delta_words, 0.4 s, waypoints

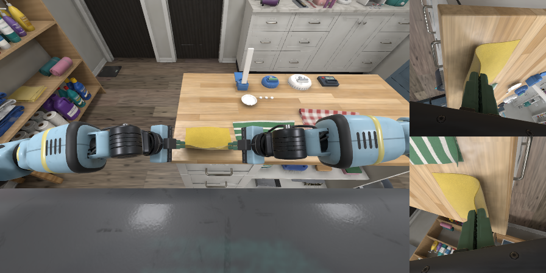R 100 458 267, -49 76 42, 0 48 -88, 2. L -86 456 271, 49 76 42, 0 -48 88, 2. Base. Head 0 56. Camera 1379, 0 83 56, 100 0 0

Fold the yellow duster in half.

R up 14 away 19 tipnear 18 close 2 L right 1 up 14 away 17 tipnear 18 close 2 E501500
